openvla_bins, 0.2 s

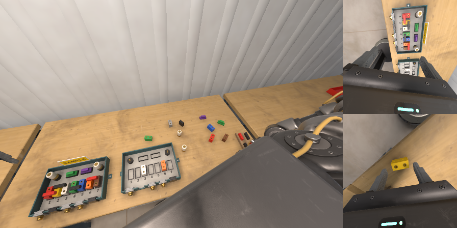R 391 283 675, 0 66 75, -98 -15 13, 68. L -506 193 340, 0 66 75, 7 -75 66, 110. Base. Head -28 49. Camera 756, 0 -66 -75

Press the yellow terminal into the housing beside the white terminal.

128 139 140 128 128 128 158 128 128 128 128 128 128 255 128 128 128 128 128
